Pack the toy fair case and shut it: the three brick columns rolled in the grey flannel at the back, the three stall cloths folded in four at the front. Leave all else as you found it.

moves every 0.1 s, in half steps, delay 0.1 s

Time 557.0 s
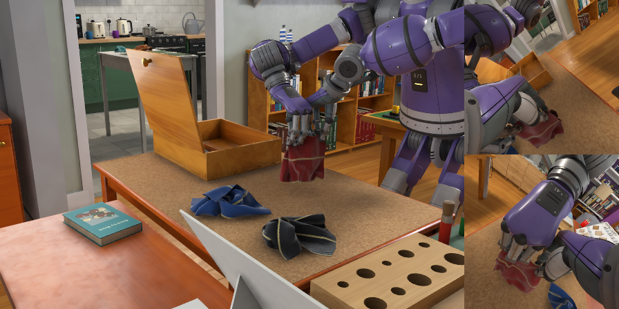C517 R540578527500600500556500417000t515537624i523550626m504552625r487547622e539540615 L556578537500600500556500417000t514462625i521447626m503450626r488453622e625503479

R500490500 L502492501e499488502
R502480501 L502480501
R503466502 L502466504
R505458503 L504458505
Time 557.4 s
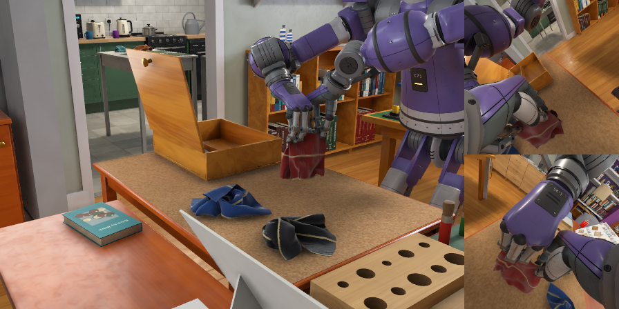C517 R540574527500600500556500417000t515537624i523550626m504552625r487547622e539539616 L556574537500600500556500417000t514462625i521447626m503450626r488453622e626500479

R506452502 L504452505
R505456503 L505454503
R503462502 L503462502
R502472501499500497500 L502472501
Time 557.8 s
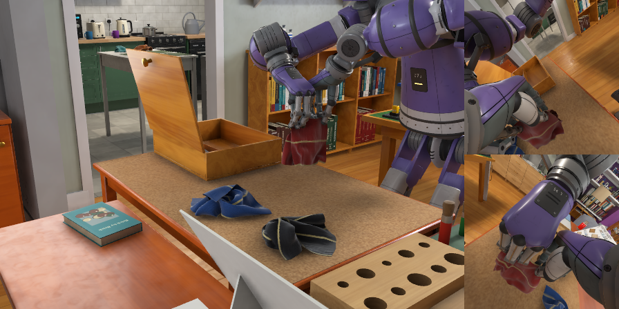C517 R541565527500600500556500417000t515537624i523550626m504552625r487547622e537535615 L557565538500600500556500417000t514462625i521447626m503450626r488453622e628495478

L502486501500502500500
R500494500 Le499490502
R500500500
hold
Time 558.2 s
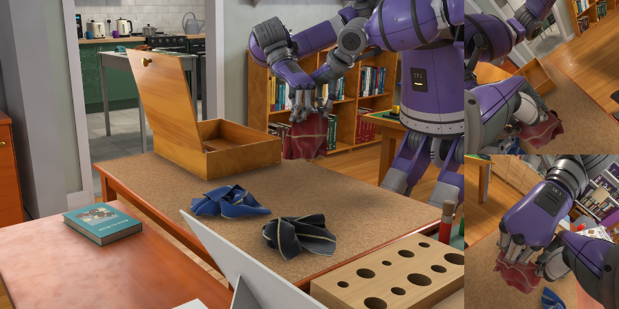C517 R541563527501600500556499417000t515537624i523550626m504552625r487547622e537535615 L557563538500600500556500417000t514462625i521447626m503450626r488453622e628494478

hold
hold
L500500500 B500497500
B500493500
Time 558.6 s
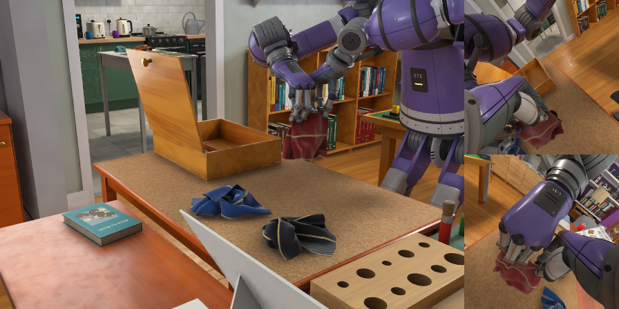C517 R541563527501600500556499417000t515537624i523550626m504552625r487547622e537535615 L557563538500600500556500417000t514462625i521447626m503450626r488453622e628494479

B500488500
B500484500
B500480500
B500477500
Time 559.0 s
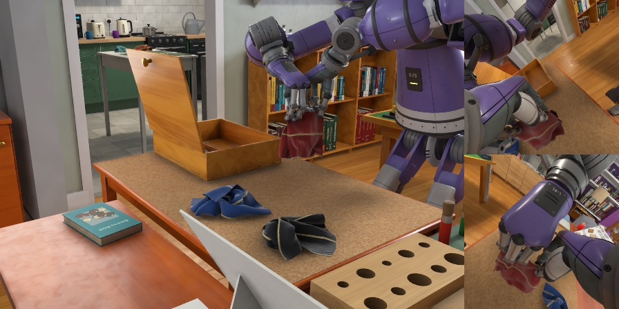C517 R538563533501600500556499417000t515537624i523550626m504552625r487547622e533535620 L554563543500600500556500417000t514462625i521447626m503450626r488453622e624494484

B500474500
B500471499
B500468499
B500465500
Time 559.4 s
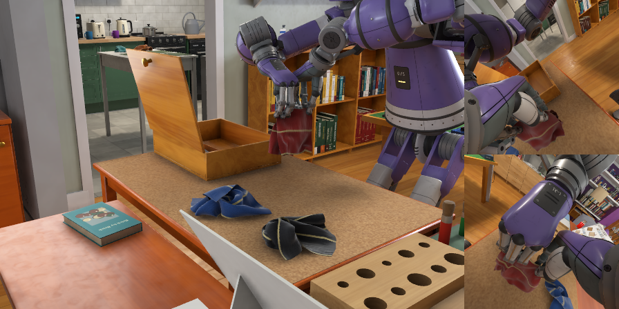C517 R531563543501600500556500417000t515537624i523550626m504552625r487547622e527535631 L547563553500600500555500417000t514462625i521447626m503450626r488453622e618494494

B500463500
B500461500
B500461499
B500460500
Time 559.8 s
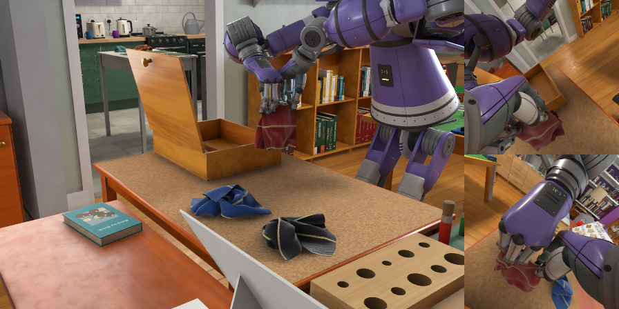C517 R522563556501600500556499417000t515537624i523550626m504552625r487547622e518535644 L538563567500600500555500417000t514462625i521447626m503450626r488453622e609494507

B500460500
B500459500
B500460499
B500461499
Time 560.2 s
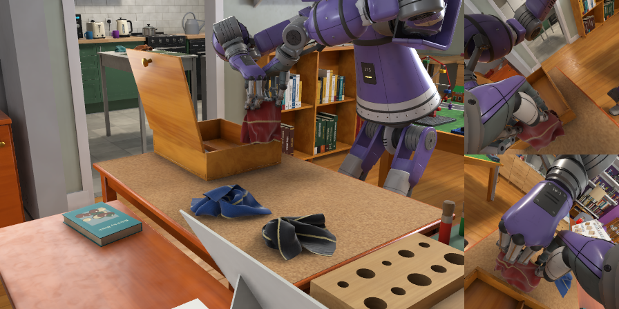C517 R513563570501600500556499417000t515537624i523550626m504552625r487547622e509535658 L529563581500600500555500417000t514462625i521447626m503450626r488453622e599494521

B500463500
B500464500
B500467500
B500470499
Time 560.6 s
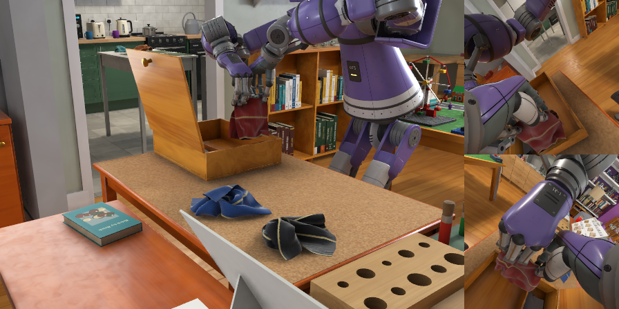C517 R505563583501600500556499417000t515537624i523550626m504552625r487547622e501535670 L521563593500600500555500417000t514462625i521447626m503450626r488453622e591494533

B500472500
B500475500
B500479500
B500482500
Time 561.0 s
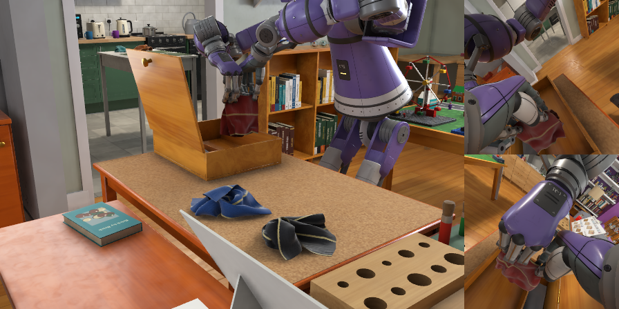C517 R499563591501600500556499417000t515537624i523550626m504552625r487547622e495535679 L515563602500600500555500417000t514462625i521447626m503450626r488453622e585494542

B500486500
B500491500
B500495500
hold
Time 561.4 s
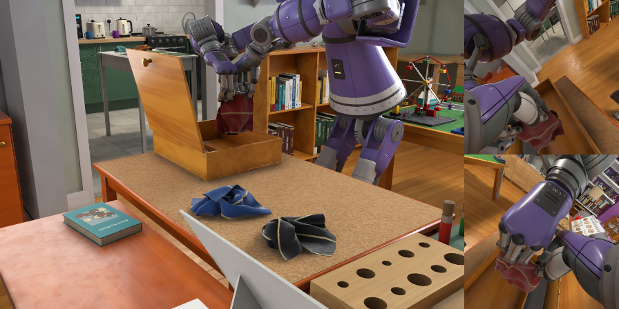C517 R496563595501600500556499417000t515537624i523550626m504552625r487547622e493535683 L512563606500600500555500417000t514462625i521447626m503450626r488453622e583494546

hold
hold
hold
hold
